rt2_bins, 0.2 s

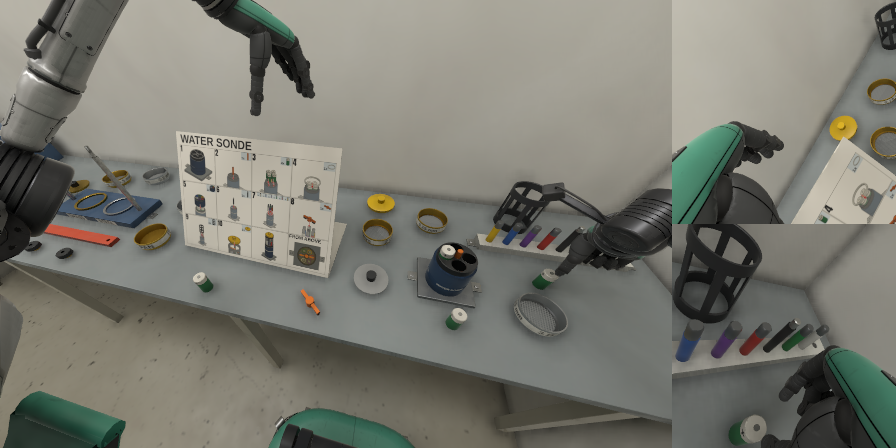R 511 -376 81, -1 0 -100, 70 -71 0, 22, tips 15 21 124, 15 73 126, 7 44 74, -10 40 66, -21 40 60. L 549 210 362, 0 0 -100, -87 50 0, 96, tips 15 12 123, 21 -106 124, 4 -106 125, -13 -107 122, -28 -104 102. Base. Head 13 38. Camera 142 19 490, 68 18 -71, 22 -97 -3

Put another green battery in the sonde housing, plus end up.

0 126 135 120 128 128 128 198 128 128 128 128 128 128 128 128 128 128 128 128 128 128 128 128 128 128 128 128 128 0 128 128 128 128 128 128 128 128 128 128 128 128 128 128 128 128 128 128 128 128
